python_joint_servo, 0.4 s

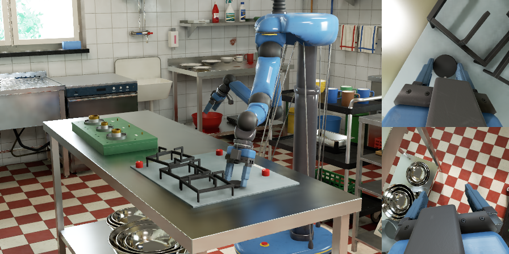R joints 26 -14 140 0 -91 0, 396 -368 35, 51 -25 -82, -43 -90 0, 94. L joints 80 54 42 7 -77 -21, 227 908 25, 18 30 -94, 86 -51 0, 57. Torso joints 610. Base. Camera 202 2724 650, 10 -97 -23, -100 -10 -1
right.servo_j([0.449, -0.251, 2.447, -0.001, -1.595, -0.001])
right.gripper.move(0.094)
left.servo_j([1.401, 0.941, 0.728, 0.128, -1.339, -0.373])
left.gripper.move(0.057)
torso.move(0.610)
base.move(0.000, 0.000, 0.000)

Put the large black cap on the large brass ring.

right.servo_j([0.452, -0.251, 2.446, 0.002, -1.594, -0.003])
left.servo_j([1.402, 0.944, 0.831, 0.126, -1.443, -0.360])
left.gripper.move(0.047)
